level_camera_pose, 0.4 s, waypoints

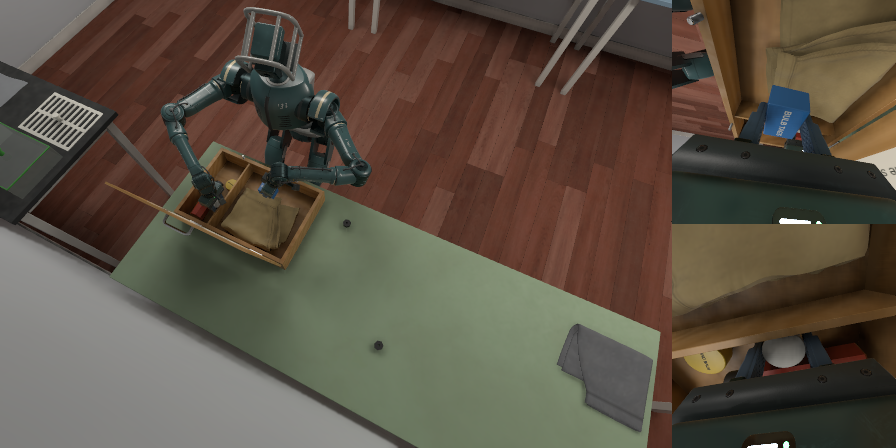R -549 1400 715, 0 100 0, -43 0 -90, 47. L -295 1256 710, -37 91 18, -43 0 -90, 44. Base. Camera 2235, -1 91 40, 100 1 0
R363850429500600500457500410047 L426814427463591518457500410044 B500500500

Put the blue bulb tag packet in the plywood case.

R363850429500600500457500410059 L426814427463591518457500410042
